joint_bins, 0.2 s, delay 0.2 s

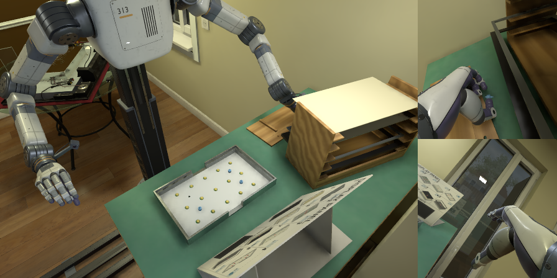R joints -42 34 20 111 10 19 28, 418 -420 172, 82 7 -57, 57 5 82, 96, tips 15 -12 123, 21 106 124, 4 106 125, -13 107 122, -28 104 102. L joints 25 54 -52 84 12 -68 133, 541 485 17, 37 -4 -93, -11 -99 0, 12, tips 18 -28 106, 18 -66 108, 6 -43 74, -10 -40 66, -22 -39 59. Torso joints 880. Base. Camera 993 -363 763, -60 43 -68, 62 79 -5

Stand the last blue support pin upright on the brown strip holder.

128 128 128 128 128 128 128 255 128 128 128 128 128 128 128 128 128 128 128 128 128 128 128 127 129 127 126 127 136 125 32 128 128 128 128 128 128 128 128 128 128 128 128 128 128 128 128 128 128 128
